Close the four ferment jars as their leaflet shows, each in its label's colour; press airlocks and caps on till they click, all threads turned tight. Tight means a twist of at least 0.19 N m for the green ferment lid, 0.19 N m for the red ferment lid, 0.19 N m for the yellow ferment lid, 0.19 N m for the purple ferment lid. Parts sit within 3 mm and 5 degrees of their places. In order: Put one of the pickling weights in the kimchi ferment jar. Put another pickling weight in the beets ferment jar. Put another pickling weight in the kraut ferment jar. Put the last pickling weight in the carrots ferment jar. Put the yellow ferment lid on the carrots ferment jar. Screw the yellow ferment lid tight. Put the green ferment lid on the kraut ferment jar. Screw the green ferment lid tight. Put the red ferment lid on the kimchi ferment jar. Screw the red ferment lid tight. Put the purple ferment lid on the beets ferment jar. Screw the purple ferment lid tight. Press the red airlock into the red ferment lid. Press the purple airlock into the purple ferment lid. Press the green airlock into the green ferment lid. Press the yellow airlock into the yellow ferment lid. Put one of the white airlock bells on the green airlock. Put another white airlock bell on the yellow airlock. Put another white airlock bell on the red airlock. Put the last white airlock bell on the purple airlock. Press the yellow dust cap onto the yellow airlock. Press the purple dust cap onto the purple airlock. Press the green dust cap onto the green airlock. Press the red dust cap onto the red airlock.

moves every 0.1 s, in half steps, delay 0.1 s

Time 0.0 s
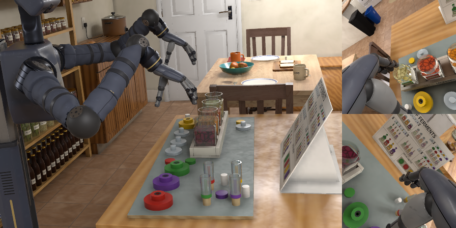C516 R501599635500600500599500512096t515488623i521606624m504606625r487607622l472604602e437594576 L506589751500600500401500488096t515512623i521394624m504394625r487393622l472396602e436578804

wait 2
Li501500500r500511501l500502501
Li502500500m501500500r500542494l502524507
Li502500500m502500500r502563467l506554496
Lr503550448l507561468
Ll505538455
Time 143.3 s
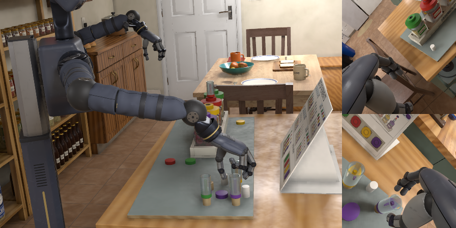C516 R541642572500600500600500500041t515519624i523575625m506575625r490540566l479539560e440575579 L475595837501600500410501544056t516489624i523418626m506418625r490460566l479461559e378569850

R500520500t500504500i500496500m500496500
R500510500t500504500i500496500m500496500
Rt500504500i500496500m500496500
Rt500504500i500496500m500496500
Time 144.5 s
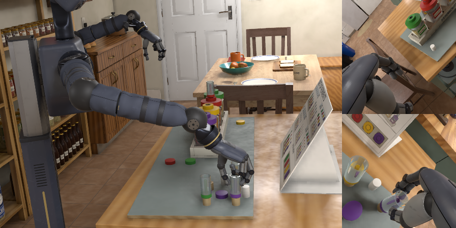C516 R541644573500600500600500500024t516528624i524568625m507566625r490540563l479539557e440575579 L475595837501600500410501544056t516489624i523418626m506418625r490460566l479461559e378569850

R499440506t502523492i498487496m499488495r500500497
R498418517500498500500t502524492i499486496r500500497l500500498
R495410545t502525491r500500497l500500498
R492412573500498500500t502527490i498486496m500488495l500500498
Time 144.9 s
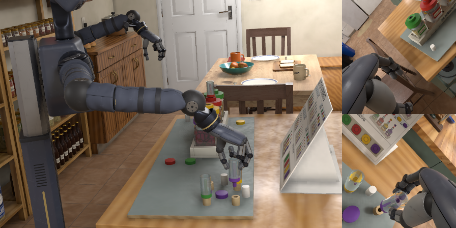C516 R540628577500600500600500501023t516528624i524567625m506565625r491540560l479539554e436575579 L475595837501600500410501544056t516489624i523418626m506418625r490460566l479461559e378569850

R488426594501496502500t502530488i497484495m500486494r499501497l500501498
R486442605501496502500t502531487i497483494m500485493
R487456612501496502500l500501499
R486464618500494500500t503531488r500501499l500501499
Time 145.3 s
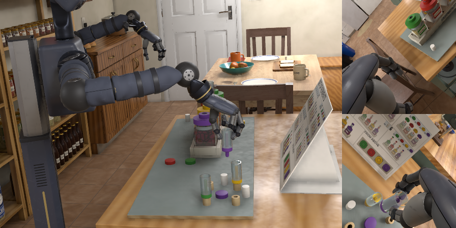C516 R537614599500600500600500503023t515528624i524567625m506565625r490541557l479541552e435574578 L474595837501600500410501544056t516489624i523418626m506418625r490460566l479461559e378568850

R485470619500494500500
R485472619501496502500
R488474620501496502500m499485494r500501499
R486476621501494502500
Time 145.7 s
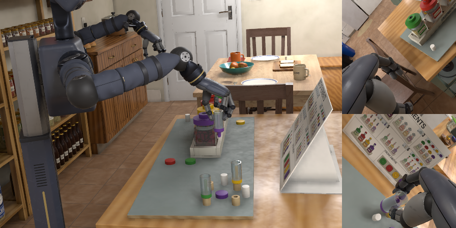C516 R534608625500600500600500506023t515528624i524567625m506565625r490542557l478541551e442572580 L474595837501600500410501544056t516489624i523418626m506418625r490460566l479461559e378568850

R486476621
R485474619500496500500e563472524 Le500502500
R485474619500494500500e570466534
R486474618e574460541
